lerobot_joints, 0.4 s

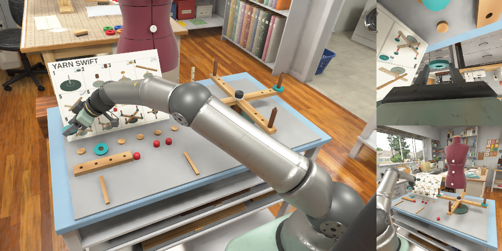R joints -41 62 -23 58 -102 -42 98, 698 498 113, 30 68 -66, -92 40 0, 50. Torso joints 506. Base. Camera -119 446 714, 70 -36 -62, -42 -91 5
{"j1.pos": -40.8, "j2.pos": 61.8, "j3.pos": -23.0, "j4.pos": 57.6, "j5.pos": -102.5, "j6.pos": -41.6, "j7.pos": 97.6, "grip.pos": 46, "t1.pos": 505.9, "forward.pos": 0.0, "left.pos": 0.0, "turn_left.pos": 0.0}

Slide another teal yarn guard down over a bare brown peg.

{"j1.pos": -38.6, "j2.pos": 51.8, "j3.pos": -26.7, "j4.pos": 70.2, "j5.pos": -101.1, "j6.pos": -38.8, "j7.pos": 98.6, "grip.pos": 36, "t1.pos": 505.9, "forward.pos": 0.0, "left.pos": 0.0, "turn_left.pos": 0.0}
